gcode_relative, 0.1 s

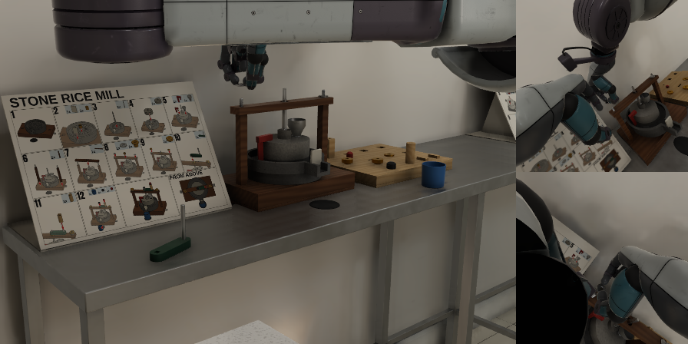R 741 120 262, 5 0 -100, 99 10 5, 7, tips 24 37 134, 27 74 136, 9 55 81. L 632 188 304, 34 -24 -91, -84 35 -41, 26, tips 22 -26 153, 22 -91 155, 9 -54 93. Base. Camera -373 957 419, 76 -60 -25, -62 -78 0

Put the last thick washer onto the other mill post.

T1 G91 G1 X0.0 Y0.0 Z-3.3 A0.0 B0.0 C0.0 S0.0
T1 M100 (middle) 0.0 -0.5 1.0
T2 G91 G1 X0.0 Y0.0 Z0.0 A0.0 B0.0 C0.0 S26.1
